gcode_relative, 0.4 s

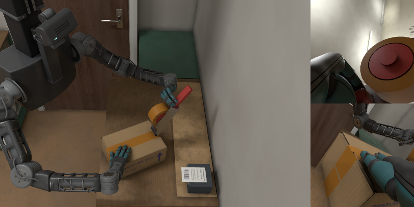R 522 -71 80, -10 24 -97, -40 88 26, 32, tips 55 104 75, 27 146 94, 4 157 98, -18 147 95. L 599 254 294, 87 -50 -3, 33 62 -71, 16, tips 8 -28 124, 17 -58 124, 5 -60 125, -13 -61 122. Base. Camera 1036 -591 1398, -35 55 -76, 81 58 5

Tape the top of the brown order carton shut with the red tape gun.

T1 G91 G1 X0.1 Y0.1 Z-0.3 A0.0 B0.0 C0.0 S16.4
T1 M100 (index) -0.6 -1.3 1.0
T1 M100 (middle) 0.7 -3.1 3.3
T1 M100 (ring) -0.6 -2.6 2.6
T2 G91 G1 X11.5 Y23.4 Z-9.1 A-1.7 B1.5 C0.0 S0.1
T2 M100 (ring) 0.0 1.0 -0.9
